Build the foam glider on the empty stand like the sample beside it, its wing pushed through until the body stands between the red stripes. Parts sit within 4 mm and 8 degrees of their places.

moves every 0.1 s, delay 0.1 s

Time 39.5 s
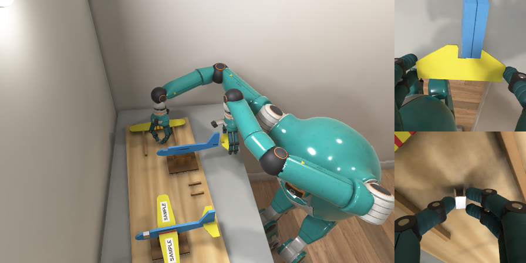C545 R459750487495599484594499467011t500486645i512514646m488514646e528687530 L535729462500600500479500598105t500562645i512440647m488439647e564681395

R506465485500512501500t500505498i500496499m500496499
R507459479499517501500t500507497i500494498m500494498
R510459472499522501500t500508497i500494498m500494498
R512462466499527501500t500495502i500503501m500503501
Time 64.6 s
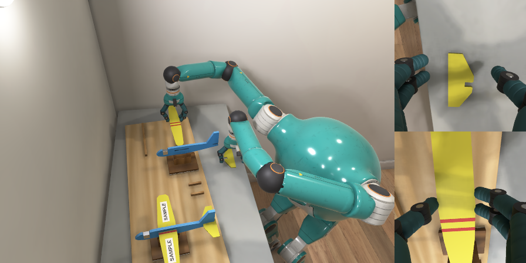C545 R477730501502600498598498521043t500465645i512525647m488525646e540689537 L540747452500600500401500490083t500551647i512451648m488450648e559685381

Li500483498m500483498
Lt500510497i500490498
Lt500504499
Lt500501499
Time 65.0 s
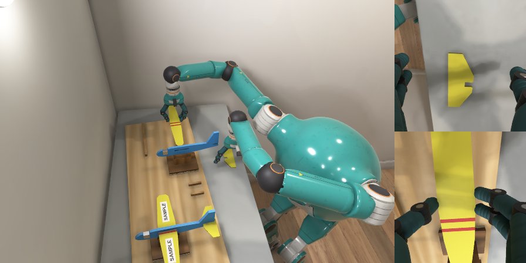C545 R477730501502600498598498521043t500465645i512525647m488525646e540689537 L540747452500600500401500490126t500574646i512428647m488428647e559685381

Lt500495500i500504500m500503500
Rt500503500m500497500 Lt500487500i500512500m500511500
Rt500502500 Lt500488500
Ri500499500 Lt500490499i500511499m500510499
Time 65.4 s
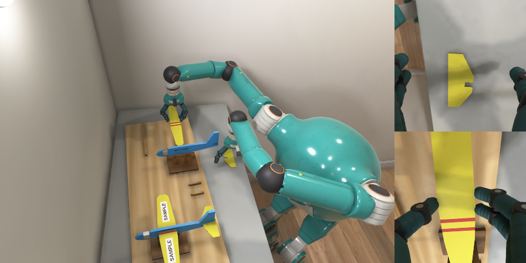C545 R477730501502600498598498521043t500465645i512525647m488525646e540689537 L540747452500600500401500490122t500570646i512432647m488431647e559685381

Rt500502500 Lt500493499i500510499m500509499
Rm500498500 Lt500494500i500511500m500510500
Rt500502500 Lt500495500i500512500m500511500
Rm500498499 Lt500494500i500513497m500512500
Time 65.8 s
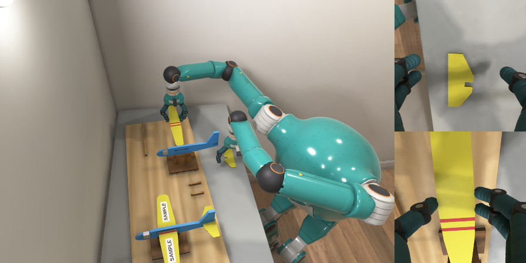C545 R477730501502600498598498521044t500464646i512525647m488526647e540689537 L540747452500600500401500490097t500558645i512445646m488444647e559685381

Ri500499499 L499502502t500493500i500512493m500511497
L498509509t500492500i500513487m500511492
Rt500503499m500497499 L497517515t500492500i500509489m500512487
Rt500506499i500497499m500495499 L497521516t500491496i500504493m500510486
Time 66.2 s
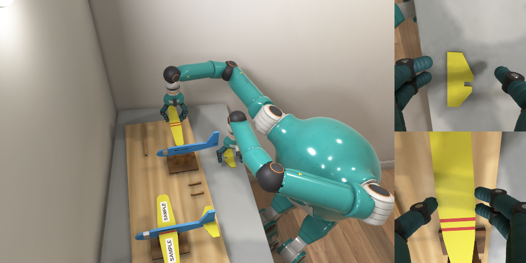C545 R477729501502600498598498521045t500463646i512525646m488526647e540689537 L540749453500600500401500490074t500551645i512462640m488458644e559686383

Rt500508498i500495499m500493498 L498520513t500491493i500503495m500504493
Rt500510498i500494499m500492498 L499514507t500491490m500502496
L499508502t500493491
Rt500508499 L499504500
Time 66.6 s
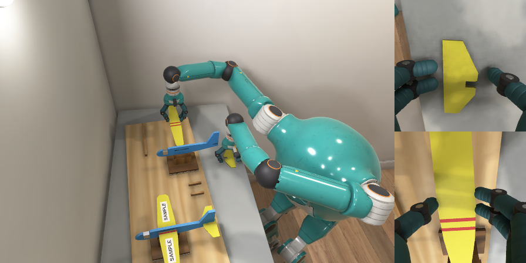C545 R477730501502600498598498521044t500464645i512525646m488526646e540689537 L539757459500600500401500490055t500540639i512468631m488467632e560691389

Rt500506499i500495499m500494499 Lt500497495
Rt500505499i500497499m500495499 Lt500497496
Rt500503500i500498500m500496500 Lt500499502i500501500m500502499
Rt500502500i500499500m500497500 Lt500500501i500499500m500500499
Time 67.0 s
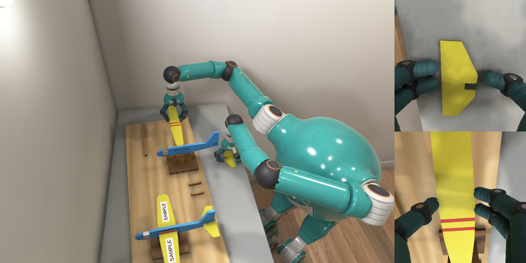C545 R477730501502600498598498521042t500465645i512524646m488525646e540689537 L538758459500600500401500490049t500534631i512468631m488468631e560691389

Rt500501500m500498499 L500503500499501500500t500499498
Ri500499500m500498499 L501506500i500499500
Ri500500499 L501505500t500499498
Rt500503500i500499500 Lt500500499
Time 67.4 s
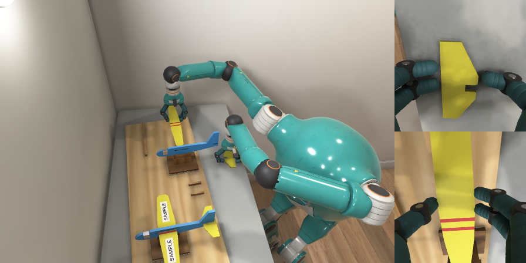C545 R477730501502600498598498521044t500464645i512524647m488525647e540689537 L538759459500600499400500491048t500533631i512468631m488468630e560692389

Rt500505499i500498499m500496499
Rt500507499i500496499m500495499
Rt500508499i500495499m500494499 Lt500497500i500504500m500504500
Rt500507499 Lt500490500i500511500m500511500
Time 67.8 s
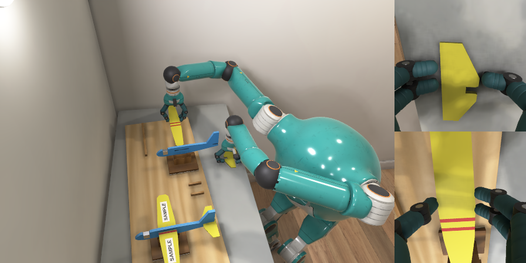C545 R477730501502600498598498521044t500464645i512525646m488525646e540689537 L539759459500600499400500491048t500533629i512468631m488468630e560692389

Rt500506499i500496499 Lt500499501i500502500m500502500
Rt500505500i500497500m500495499 Lt500496500i500502500m500502500
Rt500504500i500498500m500496499 Lt500498499
Rt500503500i500499500m500497499 Lt500496498i500504499m500503499
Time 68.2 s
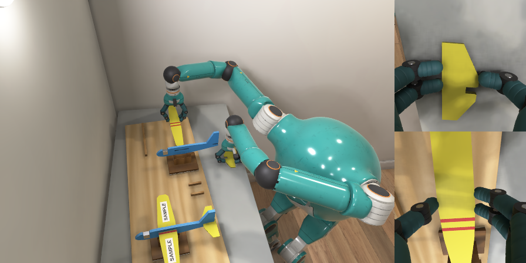C545 R477729501502600498598498521043t500465645i512524646m488525646e540689537 L539759459500600499400500490040t500529630i512473631m488472630e560692389

Rt500502500 Lt500496498m500504499
Rm500498500 Lt500496498m500505499
Rt500501500i500499500 Lt500495498i500504499
Ri500500499m500499500
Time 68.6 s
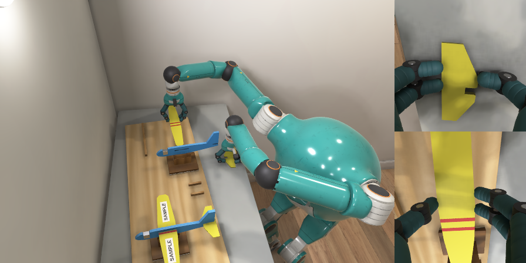C545 R477729501502600498598498521044t500464646i512524647m488525646e540689537 L539759459500600499400500490037t500528630i512474630m488473630e560692389

Ri500501500
L500500500t500495498i500504499m500504499
Rt500504499i500498500m500496499 L500499500
Rt500506499i500496500m500495499 L500496500t500494498i500504499m500505499
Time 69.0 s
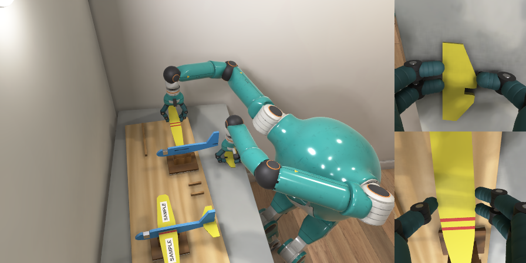C545 R477730501502600498598498521045t500464646i512525646m488526647e540689537 L539759459500600499400500490035t500527629i512475630m488474630e560692389

Ri500495499m500494499 L500494500t500494498i500505498
Ri500496499 L500492499t500494498m500505498
Rt500504499i500497499m500495499 L500490498t500494498m500505498
Ri500498500m500496499 L500488497i500505499m500505498
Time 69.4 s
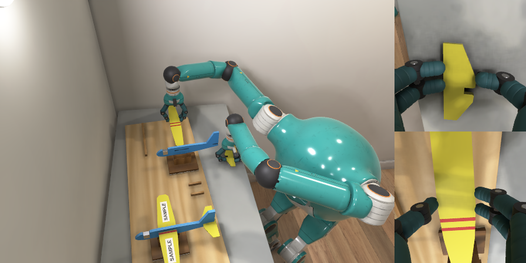C545 R477730501502600498598498521044t500464646i512525647m488526647e540689537 L539757459500600499400500491033t500525629i512476630m488476630e560691389

Rt500503500i500499500m500497499 L500485496t500494498
Rt500502500 L500480495500499500500
L500474495500498500500
L500468496500497500500t500494498i500505499m500505499
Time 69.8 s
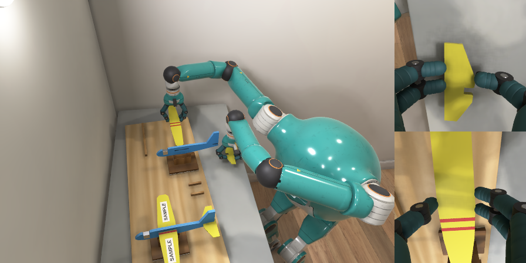C545 R477730501502600498598498521044t500464646i512525647m488525647e540689537 L539750457500600499401500490030t500524629i512477630m488477630e560687387

Rt500504499 L498464498500496500500
Ri500498499 L495466500500495500500
Rt500505499m500496499 L492471502500494500500t500494497i500506498m500506498
Ri500497499 L490482503500495500500
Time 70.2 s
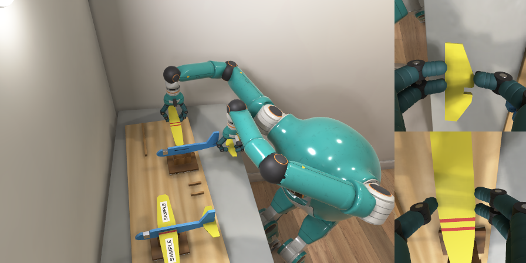C545 R477729501502600498598498521045t500464646i512525647m488526647e540689537 L538735456500600500401500484029t500524630i512478631m488477630e562679386

Rt500506500m500495499 L490492504500497500500
Rt500506499i500496499 L492498503500498500500t500495498i500504498m500505499
L494500503m500504499
Lt500496499i500503499
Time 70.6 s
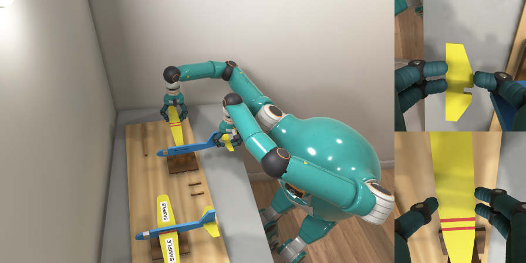C545 R477730501502600498598498521044t500464646i512525646m488526647e540689537 L534730457500600500402500479028t500523629i512479630m488478630e563678390

Rt500504500i500497500 Lt500497499i500502499m500503499
Rm500496499 Lm500502499
Rt500503500i500498500 Lt500498499i500501500
Rm500497499 L499500500t500499499m500501500
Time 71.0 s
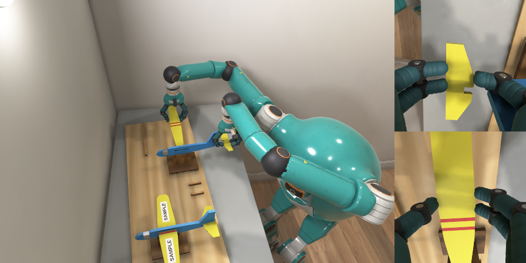C545 R477730501502600498598498521044t500464646i512525647m488525647e540689537 L533730458500600500402500479028t500523630i512479630m488478630e563678391

Rt500502499i500499499 L498500499
Rm500498500 L497500499500499499500
L494499498i500501500
Rt500505499i500498500m500497499 L493499497501499498500
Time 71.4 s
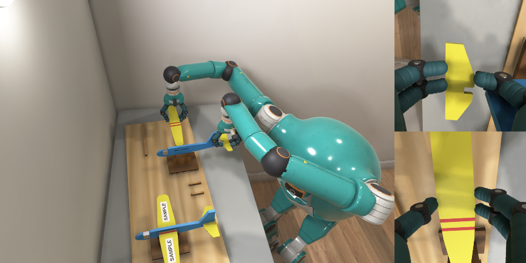C545 R477729501502600498598498521044t500464645i512525646m488525646e540689537 L532730458500600500402500478028t500524630i512478631m488478631e563678391

Rt500508499i500496499m500493498 L492500497
Rt500509499i500495499 L491500497
L493500498
Rt500507499 L496500499
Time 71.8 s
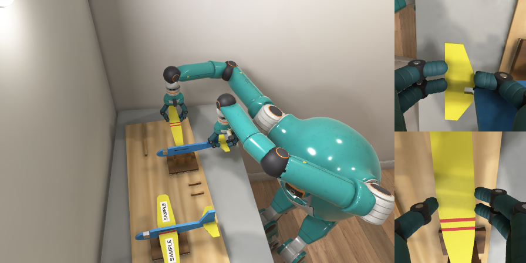C545 R477730501502600498598498521043t500465645i512525646m488525646e540689537 L529730456502600501403502477029t500524630i512478631m488478631e563679391

Rt500505500m500495499 L498500500
Rt500504500i500497500
Rt500503500i500498500m500496499
Rt500502499i500499500m500497499
